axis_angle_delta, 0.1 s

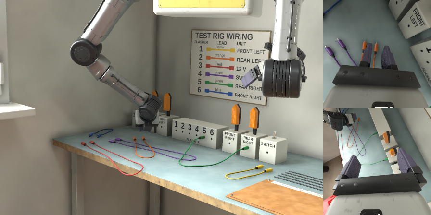R 239 -118 291, 41 68 -61, 80 -59 -12, 94. L 319 354 66, 65 43 -62, 55 -84 0, 27. Base. Camera -1318 -388 456, 91 37 -17, 38 -92 2

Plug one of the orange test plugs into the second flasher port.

right position: 0.0 -0.1 0.0
left position: 0.9 0.3 -2.5; rotation: 0.48 -0.87 -0.12 4.3
